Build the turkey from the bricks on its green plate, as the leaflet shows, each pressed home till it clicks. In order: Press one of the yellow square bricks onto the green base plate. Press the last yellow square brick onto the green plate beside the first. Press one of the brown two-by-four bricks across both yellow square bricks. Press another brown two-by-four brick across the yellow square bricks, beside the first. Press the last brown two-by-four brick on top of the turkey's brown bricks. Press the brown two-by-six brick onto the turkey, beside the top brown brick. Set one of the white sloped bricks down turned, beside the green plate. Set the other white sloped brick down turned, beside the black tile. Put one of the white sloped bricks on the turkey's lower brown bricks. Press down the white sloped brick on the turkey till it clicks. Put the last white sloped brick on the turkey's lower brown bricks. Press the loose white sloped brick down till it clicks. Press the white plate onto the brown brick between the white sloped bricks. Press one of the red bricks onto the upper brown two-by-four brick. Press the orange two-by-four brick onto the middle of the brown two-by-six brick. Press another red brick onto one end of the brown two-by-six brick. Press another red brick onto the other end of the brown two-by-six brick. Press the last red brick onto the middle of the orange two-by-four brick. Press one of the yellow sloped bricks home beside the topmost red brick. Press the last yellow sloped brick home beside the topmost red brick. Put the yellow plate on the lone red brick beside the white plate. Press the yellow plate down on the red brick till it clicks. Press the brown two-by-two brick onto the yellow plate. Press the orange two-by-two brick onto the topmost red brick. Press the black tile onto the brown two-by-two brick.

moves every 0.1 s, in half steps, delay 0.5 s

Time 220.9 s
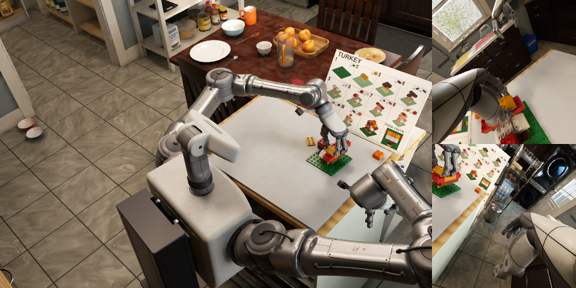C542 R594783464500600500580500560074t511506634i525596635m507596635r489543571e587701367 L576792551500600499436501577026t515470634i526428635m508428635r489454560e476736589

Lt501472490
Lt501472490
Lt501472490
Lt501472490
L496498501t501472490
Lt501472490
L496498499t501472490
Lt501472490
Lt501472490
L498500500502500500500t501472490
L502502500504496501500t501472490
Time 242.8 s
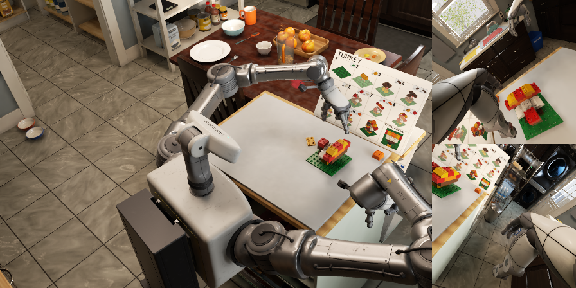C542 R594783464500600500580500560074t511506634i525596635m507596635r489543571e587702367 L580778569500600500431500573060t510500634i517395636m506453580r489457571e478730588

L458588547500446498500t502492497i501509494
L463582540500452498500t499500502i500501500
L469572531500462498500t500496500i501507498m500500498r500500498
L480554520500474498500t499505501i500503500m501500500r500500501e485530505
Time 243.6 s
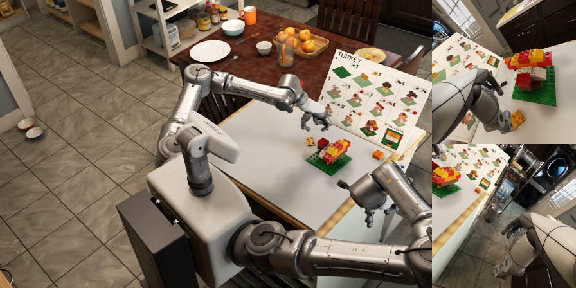C542 R594783464500600500580500560074t511506634i525596635m507596635r489543571e587702367 L566801587500600500400500509025t515477623i517420624m506453580r489457571e454734596

Lt500493499i501507498m500500499r500500499
Lt500499500i500500499m500501500r499500500
Lt500499500i500499500m500500501r499500500
Lt500501500m500500501r500500501
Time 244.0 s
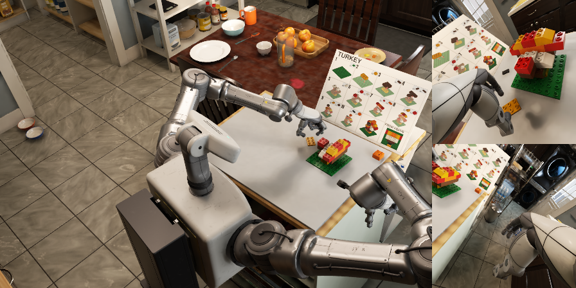C542 R594783464500600500580500560074t511506634i525596635m507596635r489543571e587702367 L563809590501600500400501496025t515479622i517422624m507453580r489457572e451739597

Li500499501r501500500
hold
hold
L500510498
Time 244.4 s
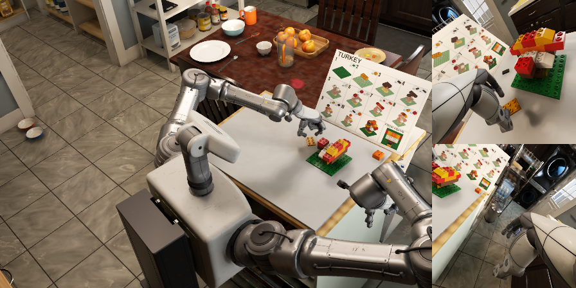C542 R594783464500600500580500560074t511506634i525596635m507596635r489543571e587702367 L563809590500600500400500496018t516474622i518427623m507453580r489457571e451739597

L500522498
L500528498
L498526500
L498522500
L498514500
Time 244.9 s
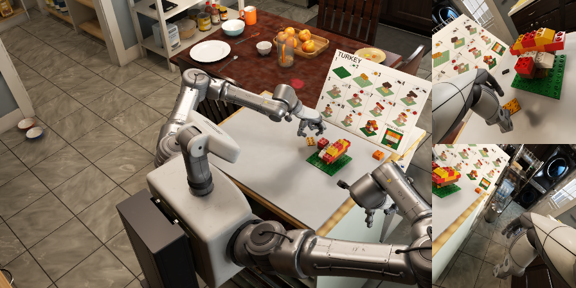C542 R594783464500600500580500560074t511506634i525596635m507596635r489543571e587702367 L563809590500600500400500496020t516475622i517424624m507453581r490457571e451739597

L498506498
L498502498
hold
hold
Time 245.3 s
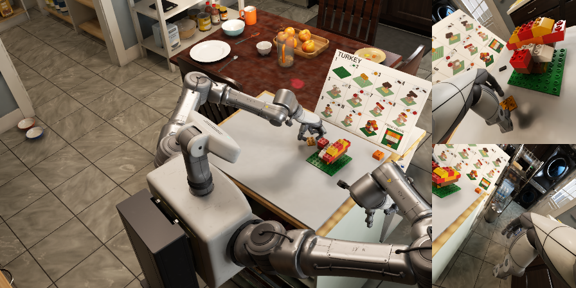C542 R594783464500600500580500560074t511506634i525596635m507596635r489543571e587702367 L563814590500600500400500496020t516475622i517424624m507453581r490457571e452742596

hold
Lt500497500i500504500
Lt501495500i501505500
Li501505500
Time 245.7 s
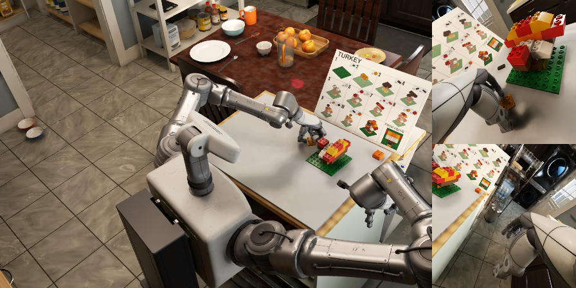C542 R594783464500600500580500560074t511506634i525596635m507596635r489543571e587702367 L563817590500600500400500496020t516475622i517424624m507453581r490457571e452744596

Lt501495500i501505500
Lt499500500i500501500
Lt500497499i500503498m500500499r500500499
Lt500495499i500505498m500500497r500500497
Lm500500496
Lt501494499r500500497
Lt501493498i501506498m500500497r500500497
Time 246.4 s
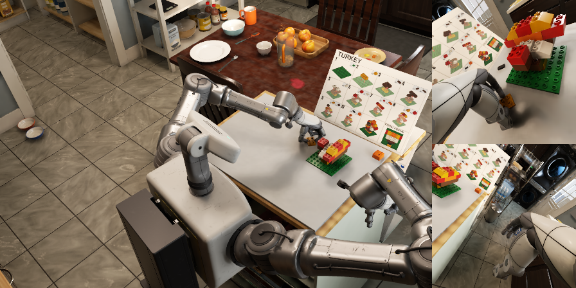C542 R594783464500600500580500560074t511506634i525596635m507596635r489543571e587702367 L563817590500600500400500496013t516470622i518429624m507453581r490457571e452744596

Lt501492498i501507498m500500497r500500497
Lt501492498m500500497r500500497
Lt501492498m500500497r500500497
L498494500
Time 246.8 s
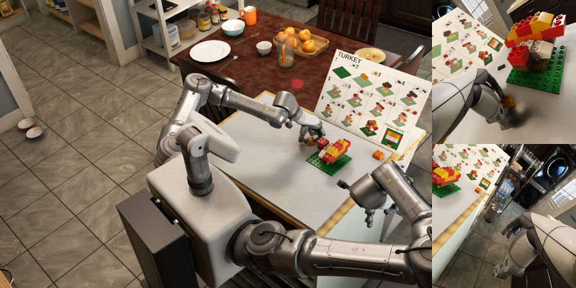C542 R594783464500600500580500560074t511506634i525596635m507596635r489543571e587702367 L563817590500600500400500496013t516471623i518430623m507453578r490457569e452744596

L498484500t500492498m500500497r500499497
L498464498
L499442496500498500500t500492497m500500497
L502428488502490502500t500492497m500499498r499498499
